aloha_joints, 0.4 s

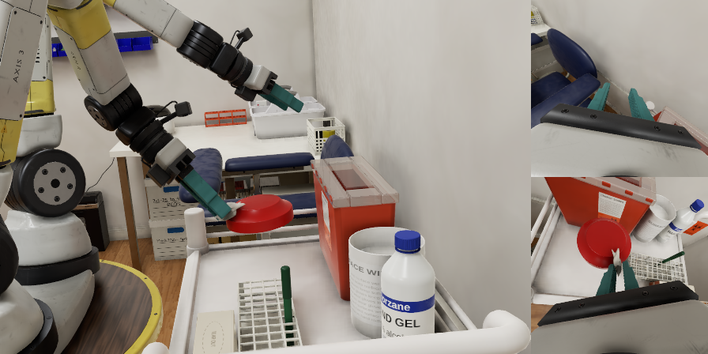R joints -30 19 39 135 108 -61 95, 400 106 1030, 64 -14 -76, 27 -88 39, 16. L joints 42 -4 16 126 76 -7 100, 565 438 1158, 71 40 -58, 50 -87 0, 42. Camera 448 -827 1341, 4 96 -27, 100 -6 -7
[0.728, -0.067, 0.275, 2.200, 1.328, -0.126, 1.748, 0.38, -0.522, 0.339, 0.682, 2.350, 1.893, -1.056, 1.666, 0.15]

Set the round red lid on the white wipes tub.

[0.728, -0.067, 0.275, 2.200, 1.328, -0.127, 1.749, 0.38, -0.425, 0.199, 0.589, 2.481, 1.831, -1.029, 1.765, 0.11]
